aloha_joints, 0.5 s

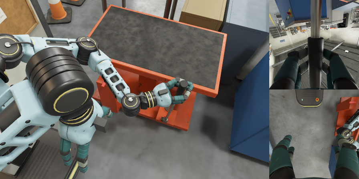R joints 121 -15 -80 33 -74 115 144, 469 70 1030, 0 0 -100, 0 100 0, 112, tips 19 -66 131, 19 66 131, -19 66 131, -19 -66 131. L joints 52 48 -61 91 -28 -75 -9, 673 397 861, 79 61 5, -61 77 17, 0, tips 18 5 131, 19 -4 130, -19 -4 129, -19 5 130. Torso joints 489. Camera 602 -30 1460, -16 50 -85, 94 34 3
[0.910, 0.832, -1.059, 1.589, -0.482, -1.305, -0.158, 0.00, 0.018, 0.005, 0.131, 0.019, -0.004, 0.130, -0.019, -0.004, 0.129, -0.019, 0.005, 0.130, 2.114, -0.266, -1.394, 0.573, -1.285, 2.012, 2.521, 1.00, 0.019, -0.066, 0.131, 0.019, 0.066, 0.131, -0.019, 0.066, 0.131, -0.019, -0.066, 0.131, 0.489]

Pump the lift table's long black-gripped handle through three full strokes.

[0.907, 0.884, -1.021, 1.595, -0.420, -1.261, -0.138, 0.00, 0.018, -0.025, 0.110, 0.019, 0.032, 0.099, -0.019, 0.032, 0.099, -0.019, -0.033, 0.099, 2.113, -0.263, -1.394, 0.577, -1.284, 2.011, 2.523, 1.00, 0.019, -0.066, 0.131, 0.019, 0.066, 0.131, -0.019, 0.066, 0.131, -0.019, -0.066, 0.131, 0.489]
